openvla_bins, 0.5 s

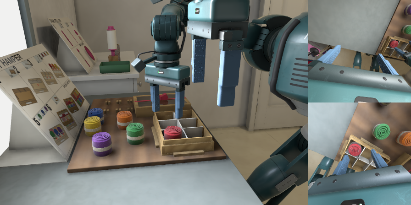R 35 20 638, 3 94 34, -76 -20 62, 66. L 86 -28 368, 3 94 35, -13 -34 93, 110. Base. Camera 357, -3 -94 -34

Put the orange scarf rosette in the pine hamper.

64 113 185 129 169 143 158 128 128 128 128 128 128 255 128 128 128
